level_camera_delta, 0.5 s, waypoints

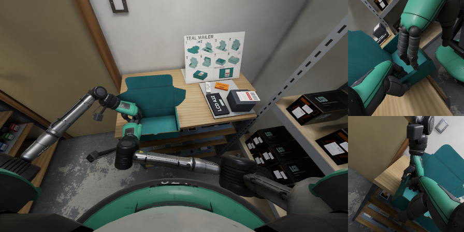R -189 510 250, -6 97 22, -22 -22 95, 83, tips 15 -2 125, 22 96 125, 4 96 125, -12 96 122, -27 96 107. L -216 542 351, -6 100 -1, -99 -6 -9, 5, tips 15 -39 123, 21 -59 125, 4 -60 125, -13 -59 121, -28 -57 109. Base. Head 0 53. Camera 1409, 0 81 58, 100 0 0

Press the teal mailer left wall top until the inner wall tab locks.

R499524500500500499499t500501500i498499500m500499500r500500500l500501500 L499502500499500500495t502489496i500509497m500501500r500501500l499501500 B500500500 E501500
